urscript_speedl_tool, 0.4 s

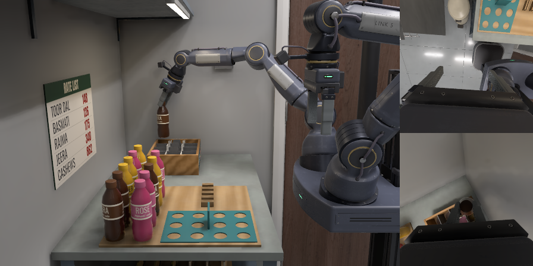R -169 250 1680, -45 87 21, 42 0 91, 28. L 258 174 826, 0 100 0, 5 0 100, 110. Base. Camera 510, 0 23 97, 100 2 0

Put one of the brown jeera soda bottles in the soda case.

speedl(in_tool([-0.054, -0.002, 0.092, 0.00, 0.00, 0.00]), a=5) # right
rq_move(213) # right
speedl(in_tool([0.000, 0.000, 0.000, 0.00, 0.00, 0.00]), a=5) # left
rq_move(0) # left
set_base([0.000, 0.000, 0.000])
